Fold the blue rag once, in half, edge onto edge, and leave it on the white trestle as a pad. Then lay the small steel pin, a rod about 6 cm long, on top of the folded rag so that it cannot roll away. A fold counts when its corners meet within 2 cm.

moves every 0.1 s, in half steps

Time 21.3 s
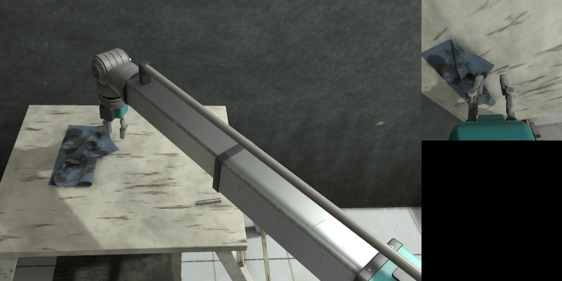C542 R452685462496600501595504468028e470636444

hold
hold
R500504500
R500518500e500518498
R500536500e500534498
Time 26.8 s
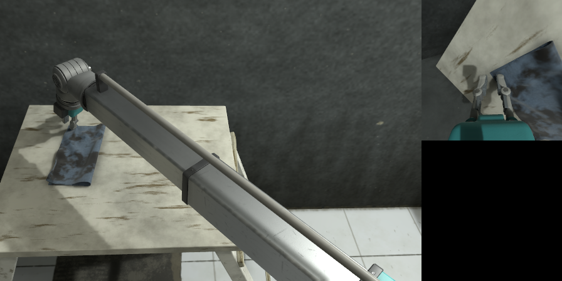C542 R416694481476594523579533449015e445648453

R485500508
hold
R496500503
hold
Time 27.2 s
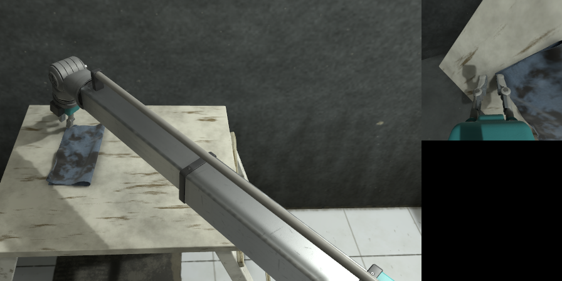C542 R414694482477594523579532449015e443648454

hold
hold
hold
R500504500
R500508500
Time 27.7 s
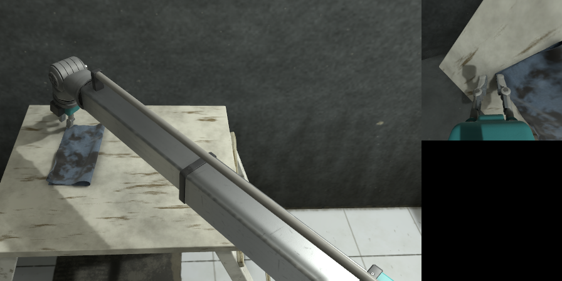C542 R414695483476594523579533449015e443649454

hold
hold
hold
R498500500
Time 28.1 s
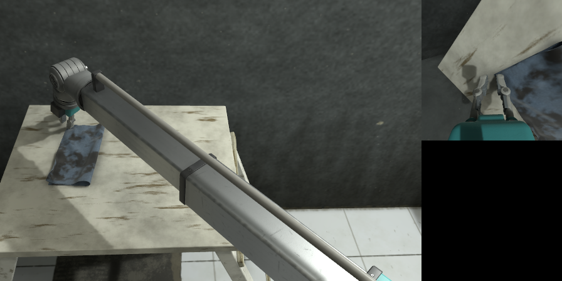C542 R414695483476594523579533449015e444650454

R498494500e500492498
R498478500e500478498
R498460500e500462498
R500448500e502454498
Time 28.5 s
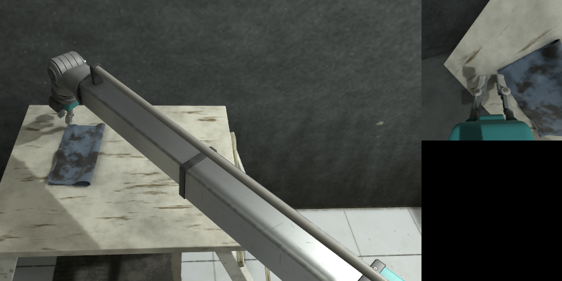C542 R414690483476594524579533449015e443645454

R500448500e502454498
R502454500e500456500
R502468500e500468500
R500486500
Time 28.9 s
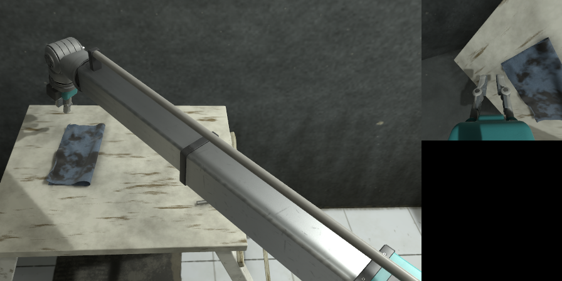C542 R414682483476594524579533449015e444636454

hold
hold
hold
R517502490498502500524
R535502477496506499500
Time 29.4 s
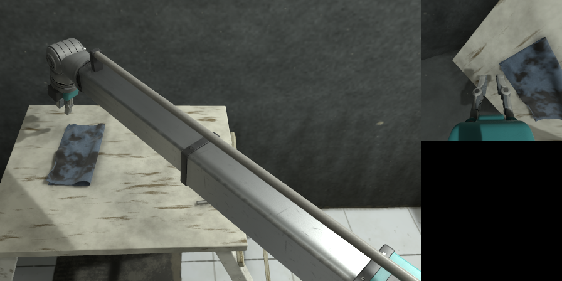C542 R416682481477595523579532447018e444636454

R561502461494512499500
R578502450492518497500
R589504445490520497500
R587504443490518497500
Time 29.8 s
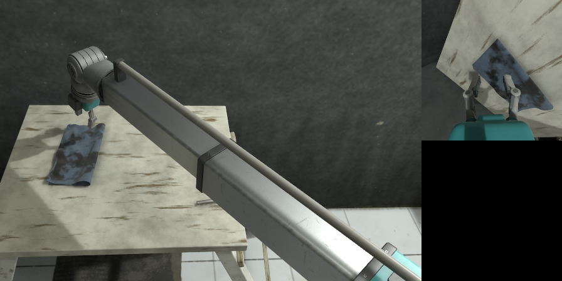C542 R433683471481596519572527436039e458636446

R587504443490518497500
R587504443490520497500
R587504445492520497500
R587502445492518497500
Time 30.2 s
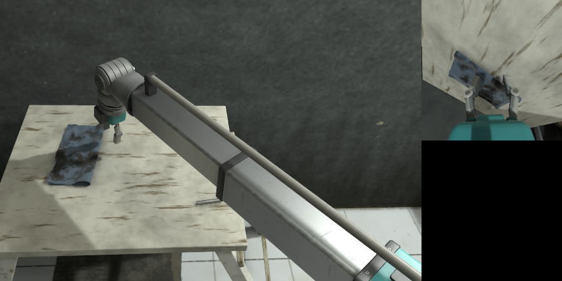C542 R452684459485598515562521425039e474636435

R587502445491518495500
R587502445491520495500
R585502443491520495500
R587502443491520495500
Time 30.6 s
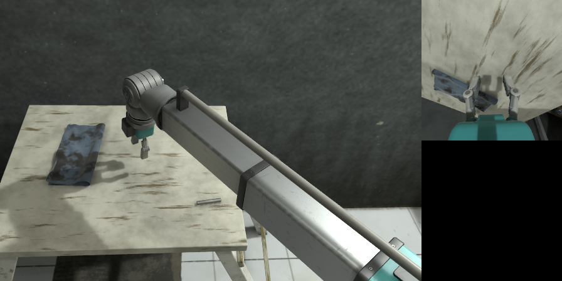C542 R470684447490599511551514415039e490636425

R587502445491518495500
R587502445491518495500
R585502445491520495500
R587502443491520495500
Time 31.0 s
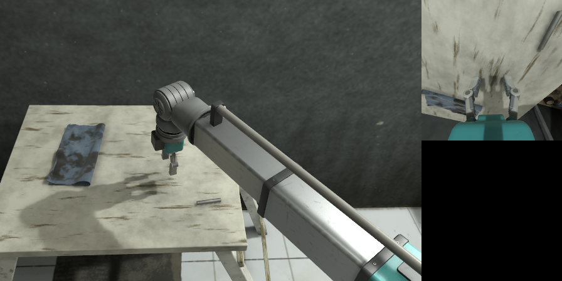C542 R489685435494600506539507408039e506636415

R587502445493520495500
R585500447493518493500
R572500453495516495500
R557500461495514497500
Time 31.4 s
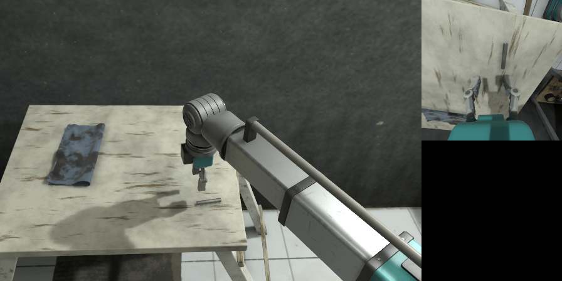C542 R506685425498600502527502404039e521636406

R541498474495510497500
R526500484
R513500492500502498500
R507500495500502498500
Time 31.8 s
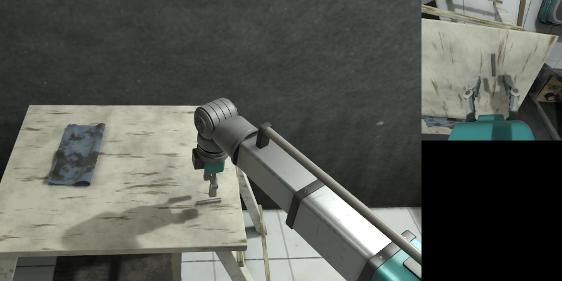C542 R511685422500600500523500403039e527636402

hold
hold
hold
R498504500
R500516500e500518500
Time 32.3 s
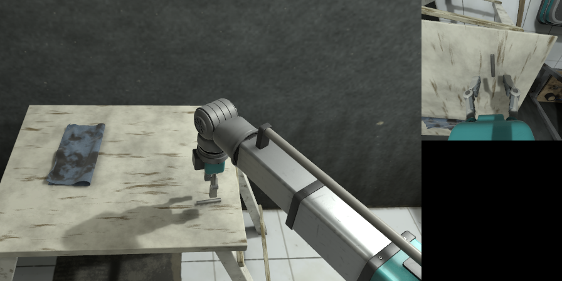C542 R511686422500600500523500403039e526636402

R500534500e502532500
R500546500e502544500
R500550500e500546500
R500542500e500542500
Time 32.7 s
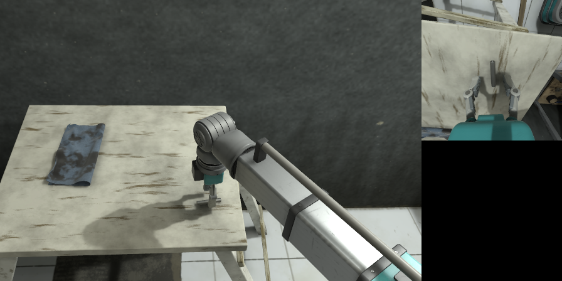C542 R511694422500600500523500403039e527645402

R500526500e500528500
hold
hold
hold
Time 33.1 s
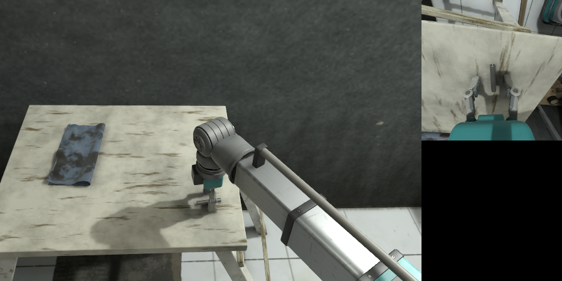C542 R511697422500600500523500403039e526648402

R500500500
hold
R500500500500500500460
hold
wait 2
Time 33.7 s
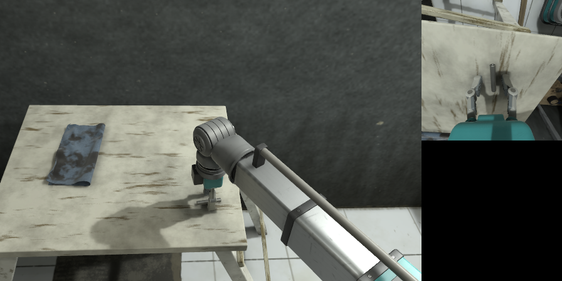C542 R511697422500600500523500403030e526648402

hold
hold
hold
hold
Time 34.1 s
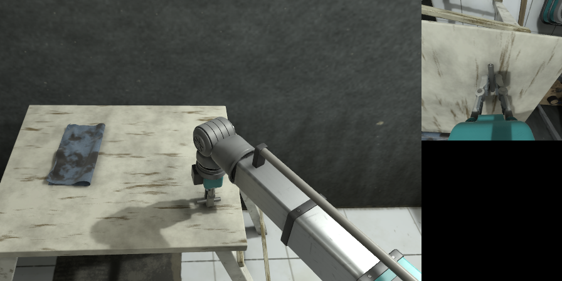C542 R511697422500600500523500403009e526648402

hold
hold
hold
hold
R500496500
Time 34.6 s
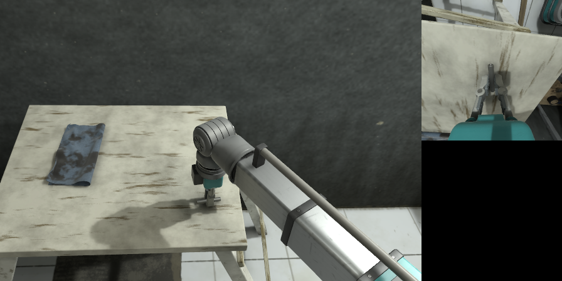C542 R511697422500600500523500403008e526648402

R500484500e502484500
R500466500e502468500
R500456500e502456500
R500456500e502456500
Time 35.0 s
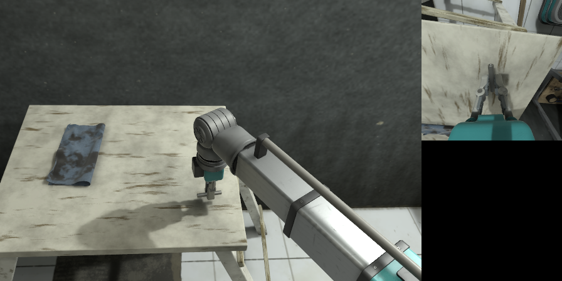C542 R511690422500600500523500403008e526642402

R500468500e502468500
hold
R500498500
hold
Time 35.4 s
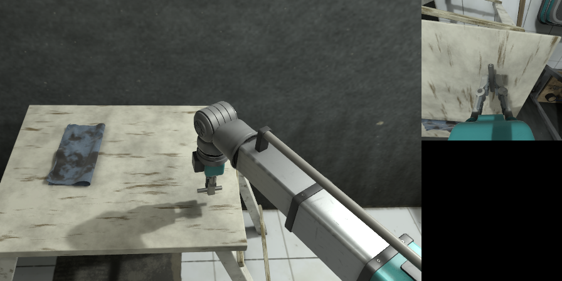C542 R511687422500600500523500403008e526638402

hold
R498498500
R483498507
R462500516
R435500528
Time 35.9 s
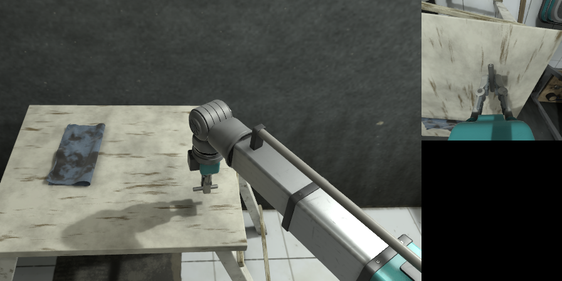C542 R509687423500600500523500403008e523638404

R416500536
R407500540
R405500542
R407498542
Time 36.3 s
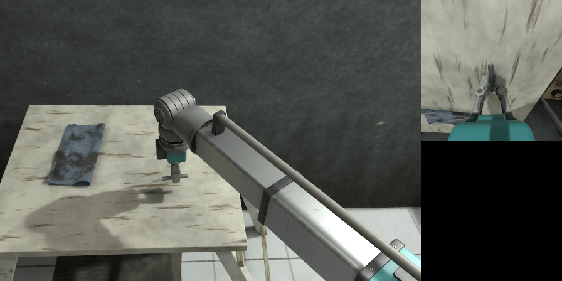C542 R489687431501600500523500403008e505638413

R405500540
R407500540
R407500540
R407498540
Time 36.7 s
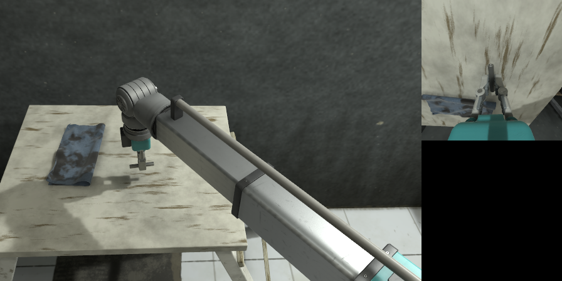C542 R468687440501600500523500403008e485638422

R407498540
R405500540
R405500540
R407500540
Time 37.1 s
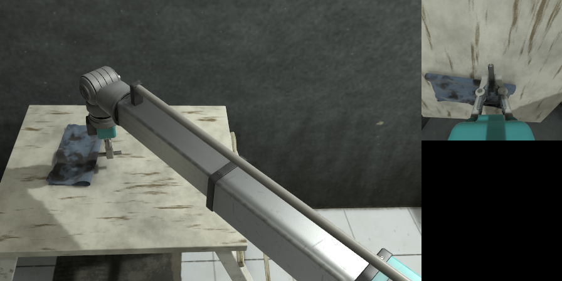C542 R448687448501600500523500403008e465638431

R410498537
R420498532
R437498527
R456500520
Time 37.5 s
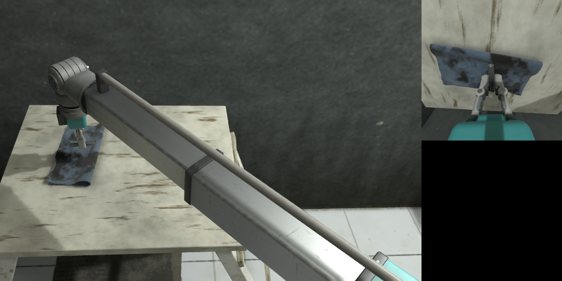C542 R430687455501600500523500403008e449638439

R471500512
R485500506
hold
R498498500
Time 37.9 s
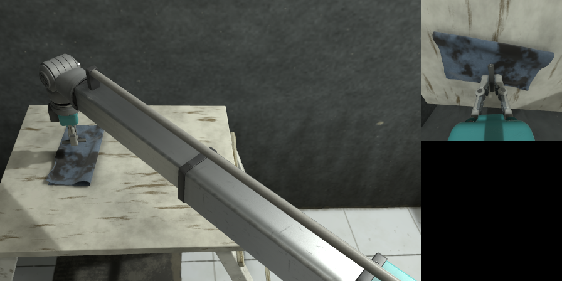C542 R426687457500600500523500403008e445638441

hold
hold
hold
R502506500
R502518500e502520500
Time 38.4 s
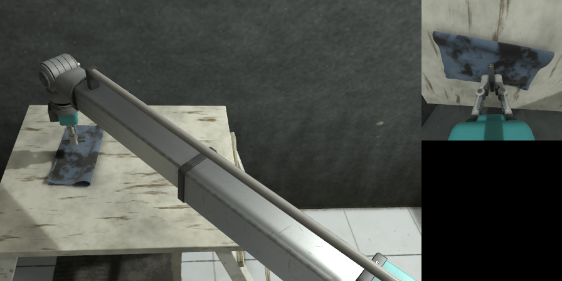C542 R426687457500600500523500403008e445638441

R500534500e502534500
R500542500e500542500
R500540500e500540500
R500526500e500526500
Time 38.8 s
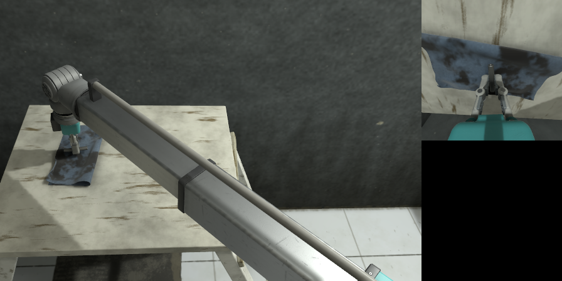C542 R426695457500600500523500403008e445646441

hold
hold
hold
hold
hold
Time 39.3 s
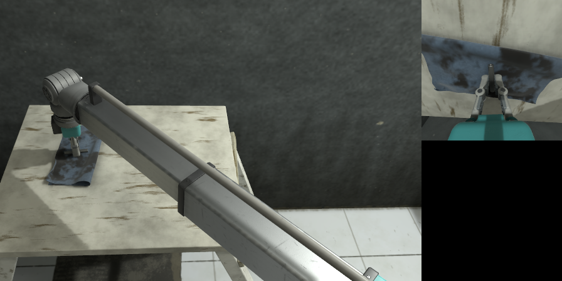C542 R426696457500600500523500403008e445648441

R500498500500500500540
R500498500500500500540
R500500500500500500540
R500500500500500500540
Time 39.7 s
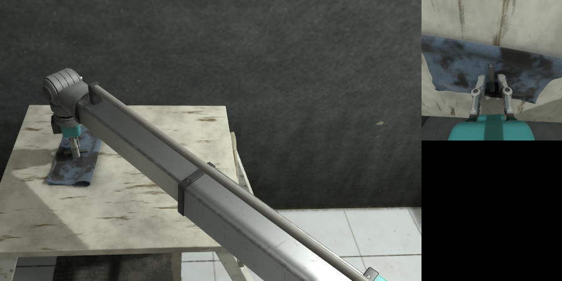C542 R426696457500600500523500403024e445648441

R500500500500500500540
R500498500500500500540
R500498500500500500533
hold
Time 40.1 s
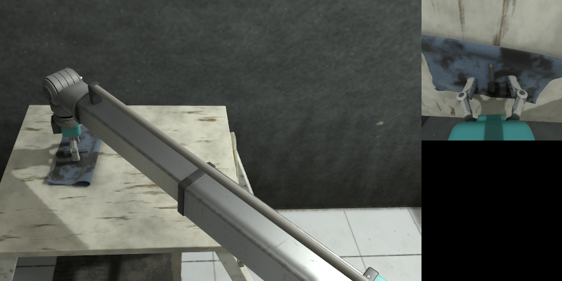C542 R426696457500600500523500403058e445647441

hold
hold
hold
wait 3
R500496498
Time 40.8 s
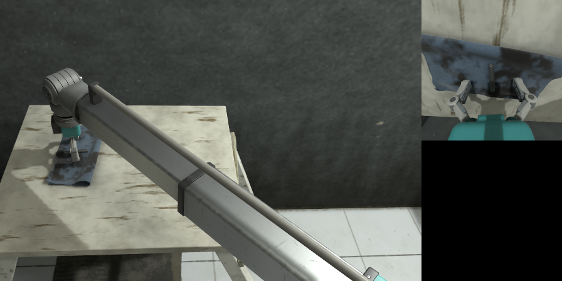C542 R426696457500600500523500403070e445648441

R500488498e502488498
R500472500e502474500
R500458500e502462500
R500444500e502454500
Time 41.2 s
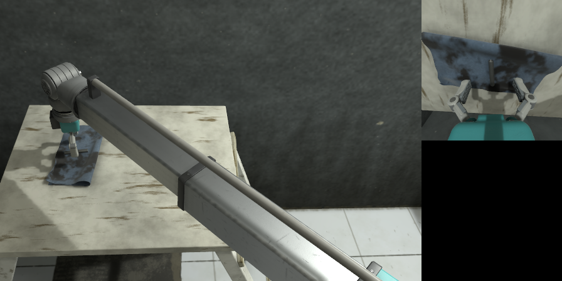C542 R426691457500600500523500403070e445642441

R500440500e502454500
R500442500e502456500
R500442500e502456500
R500442500e502456500
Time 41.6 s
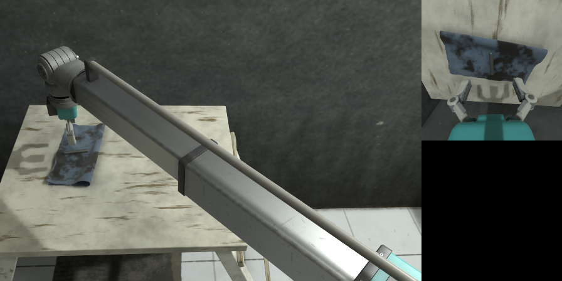C542 R426681457500600500523500403070e445632441

R500442500e502456500
R500442500e502456500
R500446500e502456500
R500456500e502456500
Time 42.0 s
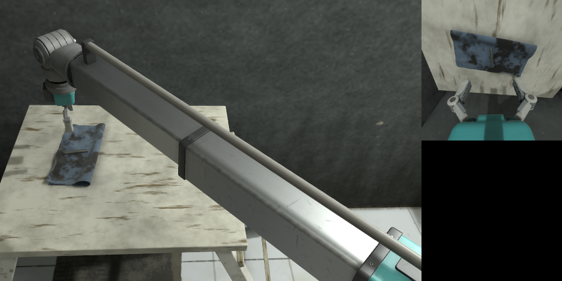C542 R426671457500600500523500403070e445622441

R502472500e502472500
hold
hold
hold
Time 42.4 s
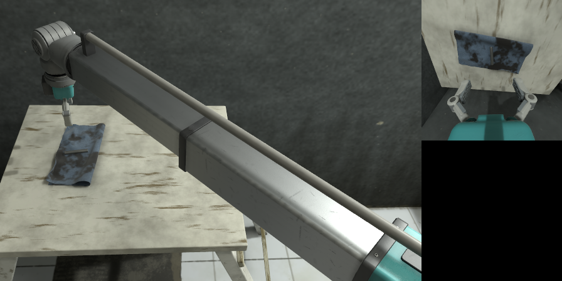C542 R426668457500600500523500403069e445619441

hold
hold
hold
hold
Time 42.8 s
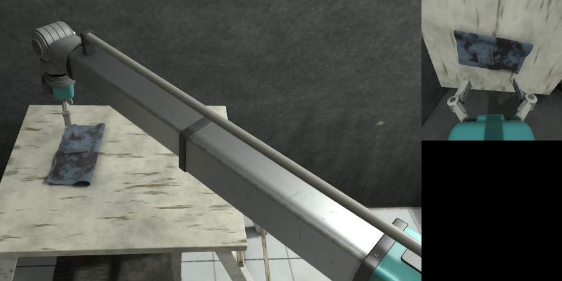C542 R426668457500600500523500403070e445619441

hold
hold
hold
hold
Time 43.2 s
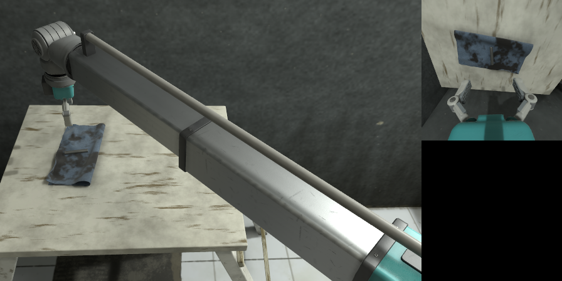C542 R426668457500600500523500403070e445619441

done
